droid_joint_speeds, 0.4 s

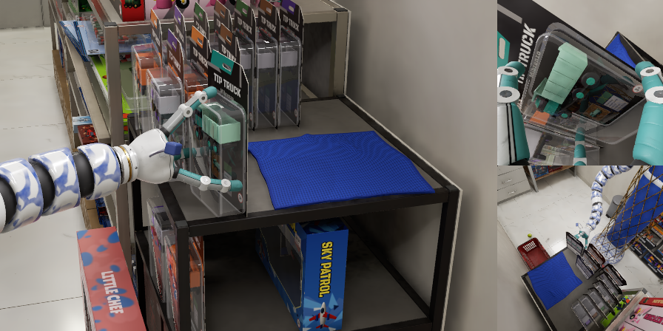R joints -37 -10 23 29 -62 -13 -74, 638 -59 957, 96 29 -1, -1 0 -100, 142, tips 0 -90 142, 78 45 142, -78 45 142. Torso joints 706. Camera 344 -1243 1472, 26 87 -41, 96 -29 1

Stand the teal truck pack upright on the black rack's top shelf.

[0.03, -0.09, 0.02, 0.06, -0.10, -0.05, 0.05, 0.00, 0.000, 0.000, 0.000, 0.000, 0.000, 0.000, 0.000, 0.000, 0.000, 0.000]
